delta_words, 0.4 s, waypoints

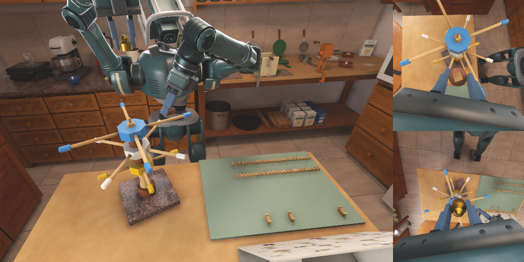R -209 118 627, 0 100 0, 91 0 42, 33. L -90 269 519, -45 89 2, 17 6 98, 40. Base. Camera 655, -2 56 83, 100 3 0

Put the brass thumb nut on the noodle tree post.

R right 0 close 33 L left 69 up 1 near 6 tipaway 4 ccw 7 tipleft 3 close 10
